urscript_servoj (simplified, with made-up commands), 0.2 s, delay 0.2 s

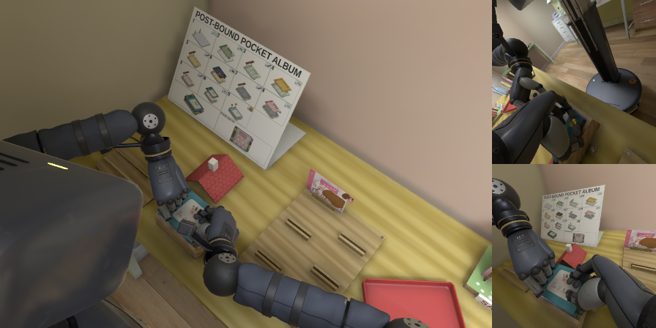R joints 47 24 -97 114 -9 -60 133, 406 102 90, 8 70 -71, 100 -10 1, 8, tips 15 35 124, 23 58 126, 6 59 125, -10 40 66, -21 39 60. L joints 41 43 -55 92 93 -90 -94, 414 194 69, 0 0 -100, 66 75 0, 7, tips 19 -31 106, 18 -61 109, 7 -45 63, -10 -42 56, -22 -41 51. Torso joints 768. Base. Camera 61 -177 896, 54 26 -80, 45 -89 2
right: servoj([0.8247, 0.4235, -1.6942, 1.9869, -0.1599, -1.0487, 2.3143])
right: rq_move(233)
right: set_thumb([0.015, 0.035, 0.124])
right: set_index([0.023, 0.058, 0.126])
right: set_middle([0.006, 0.059, 0.125])
right: set_ring([-0.010, 0.040, 0.066])
right: set_little([-0.021, 0.039, 0.060])
left: servoj([0.7083, 0.7582, -0.9594, 1.6065, 1.6269, -1.5795, -1.6331])
left: rq_move(237)
left: set_thumb([0.019, -0.031, 0.106])
left: set_index([0.018, -0.061, 0.109])
left: set_middle([0.007, -0.045, 0.063])
left: set_ring([-0.010, -0.042, 0.056])
left: set_little([-0.022, -0.041, 0.051])
set_torso([0.768])
set_base([0.000, 0.000, 0.0000])

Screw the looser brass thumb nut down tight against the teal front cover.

right: servoj([0.8225, 0.4221, -1.6960, 1.9773, -0.1531, -1.0423, 2.3158])
right: rq_move(227)
right: set_index([0.023, 0.058, 0.125])
right: set_middle([0.006, 0.062, 0.128])
right: set_ring([-0.010, 0.040, 0.067])
left: servoj([0.5197, 0.9082, -0.8306, 1.7986, 1.5468, -1.2000, -1.1065])
left: rq_move(222)
left: set_thumb([0.017, -0.028, 0.106])
left: set_index([0.017, -0.066, 0.108])
left: set_middle([0.007, -0.044, 0.069])
left: set_ring([-0.010, -0.040, 0.062])
left: set_little([-0.021, -0.040, 0.056])
set_base([0.000, 0.000, 0.0003])
